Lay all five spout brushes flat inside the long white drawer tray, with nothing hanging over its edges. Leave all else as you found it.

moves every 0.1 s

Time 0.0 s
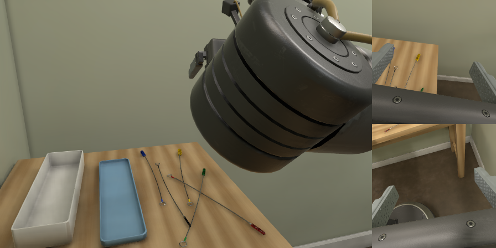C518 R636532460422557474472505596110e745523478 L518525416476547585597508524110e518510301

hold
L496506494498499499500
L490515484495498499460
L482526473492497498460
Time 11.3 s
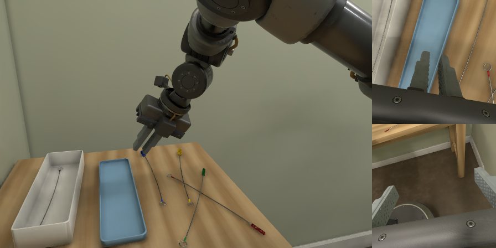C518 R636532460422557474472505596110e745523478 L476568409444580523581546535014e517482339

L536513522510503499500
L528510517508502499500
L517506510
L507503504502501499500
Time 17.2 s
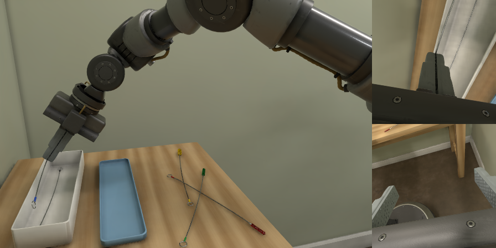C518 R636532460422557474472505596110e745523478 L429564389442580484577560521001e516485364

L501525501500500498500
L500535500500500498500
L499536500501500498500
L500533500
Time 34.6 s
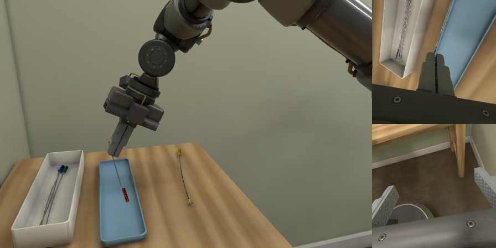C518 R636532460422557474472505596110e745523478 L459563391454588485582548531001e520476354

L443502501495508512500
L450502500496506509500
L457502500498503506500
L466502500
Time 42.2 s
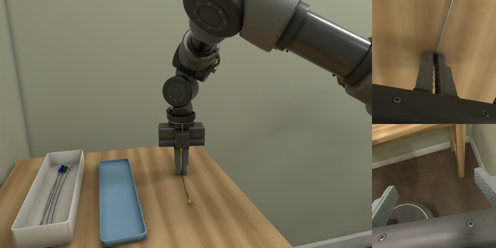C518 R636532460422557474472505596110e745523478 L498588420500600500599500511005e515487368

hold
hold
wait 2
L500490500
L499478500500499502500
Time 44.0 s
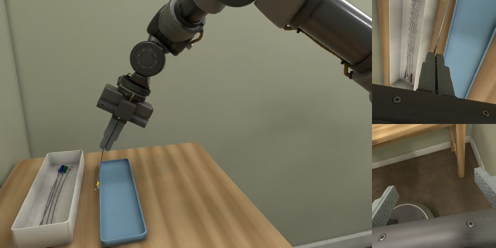C518 R636532460422557474472505596110e745523478 L455563401453588488585548519001e521477363

L454502479498498511500
L461502483499499507500
L469502486500499504500
L476501490
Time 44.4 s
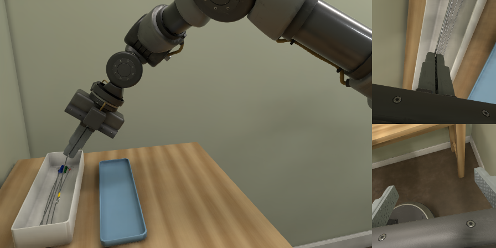C518 R636532460422557474472505596110e745523478 L437564392443580484578560521001e517482364

L487500494
L495500498
hold
hold
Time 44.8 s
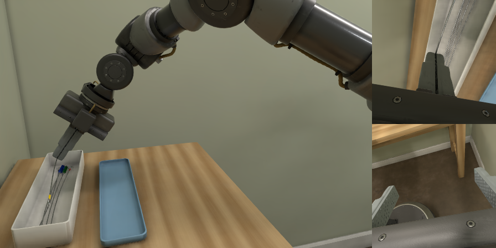C518 R636532460422557474472505596110e745523478 L433564390442580484577560521001e516484364

hold
hold
L501505500501500495500
L501511499502500490500
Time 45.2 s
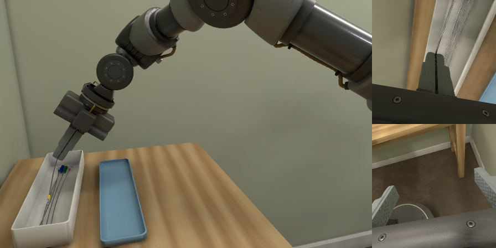C518 R636532460422557474472505596110e745523478 L433564391443581485578559521001e516484364

L500517499503500486500
L499520500504500483500
L500521500505500482500
L500520500505500482500
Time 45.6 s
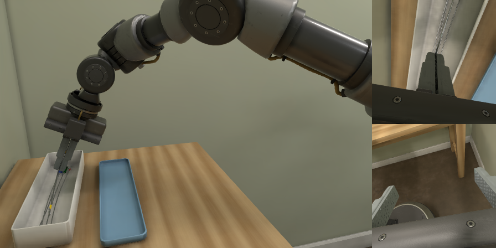C518 R636532460422557474472505596110e745523478 L433572390462592489589539524001e513491367

L500520500505500484500
L500519500504500487500
L501520500502500492500
L500520500
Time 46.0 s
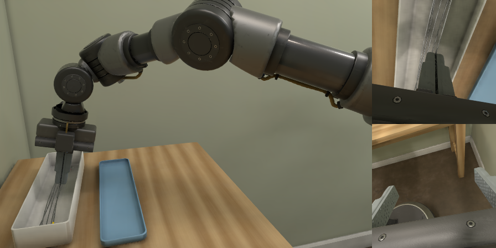C518 R636532461422557474472505596110e745523478 L433580390479598494594522525001e510501371

L501517500
L500513500500500500508
hold
L500503500
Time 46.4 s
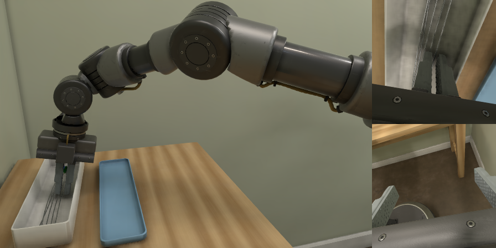C518 R636532460422557474472505596110e745523478 L433585390480598494594521525008e509504372

hold
hold
hold
L502484500
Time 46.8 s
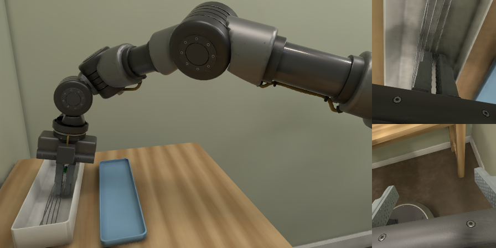C518 R636532460422557474472505596110e745523478 L433585390480598494594521525008e509504372

L504468501
L507452504
L512446507500501501500e512471502
L518446514499504503500e516463500
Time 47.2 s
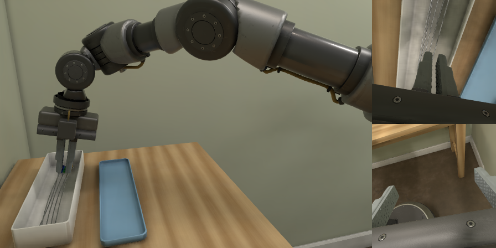C518 R636532460422557474472505596110e745523478 L435573391480598494594521525008e513495372

L525451522497508505540e521458497
L531456527495513508540
L533459531495515510540
L534462532495516511540
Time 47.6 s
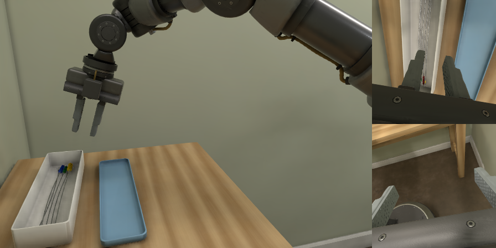C518 R636532460422557474472505596110e745523478 L446552402469595494594532509035e521478370

L535463533494516511540e523469497
L535464533494516512531e517478497
L535464534494516512500e514483498
L535464533495516511500e518481503
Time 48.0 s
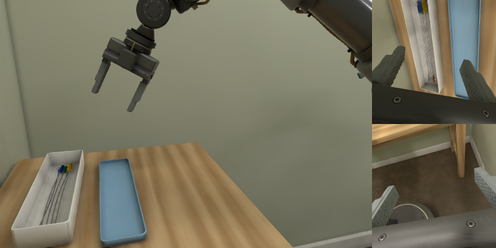C518 R636532460422557474472505596110e745523478 L460538415452588495587547486080e529468369

L535463533495516511500e520481506
L533466531495515510500e519484507
L529469529495513509500e517487508
L523476523496511507500e512491507
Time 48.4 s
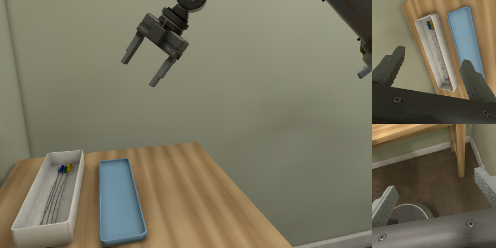C518 R636532460422557474472505596110e745523478 L472524427440580500575556466080e537461371

L517482517497508506500e507496504
L510490509e502500502
L504496504500502501500
hold
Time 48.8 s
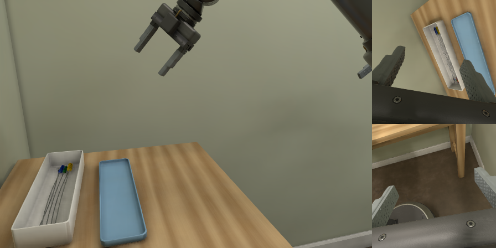C518 R636532461422557474472505596110e745523478 L477519432436577503569559459080e538460372

L500500499500500500500
L500500499
hold
hold
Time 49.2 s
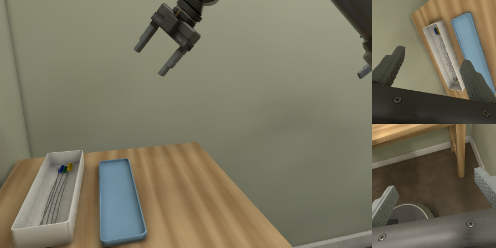C518 R636532460422557474472505596110e745523478 L477519432436577503569559459080e538460372

hold
hold
hold
hold
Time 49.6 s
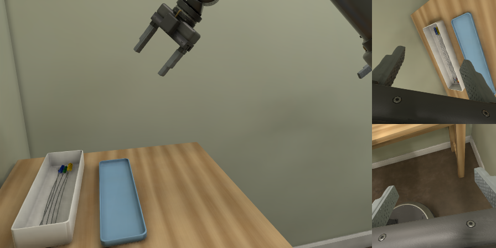C518 R636532460422557474472505596110e745523478 L477519432436577503569559459080e538460372

hold
hold
hold
hold
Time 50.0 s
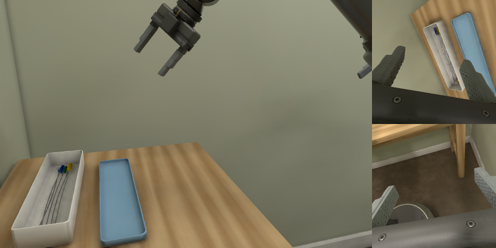C518 R636532460422557474472505596110e745523478 L477519432436577503569559459080e538460372

done
